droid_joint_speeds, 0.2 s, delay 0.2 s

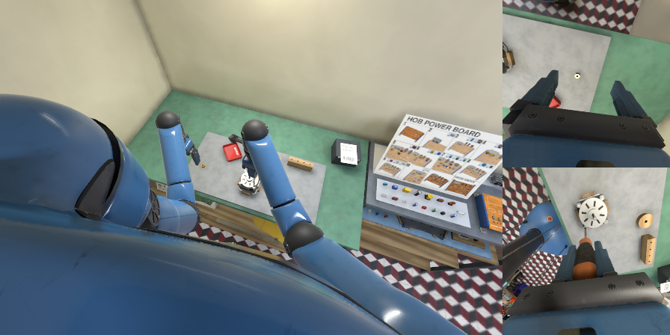R joints -48 32 77 0 -109 137, 438 180 224, 0 -1 -100, 100 1 0, 30. L joints 40 11 99 0 -109 -34, 400 480 164, 0 0 -100, -10 99 0, 94. Torso joints 803. Base. Head 25 60. Camera 89 28 912, 45 21 -87, 43 -90 0

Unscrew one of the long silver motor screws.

[-0.01, 0.00, -0.01, 0.00, 0.01, -2.12, 0.74, 0.00, 0.00, -0.01, 0.00, 0.00, 0.00, 0.00, 0.000, 0.000, 0.000, 0.00, 0.00, 0.00]
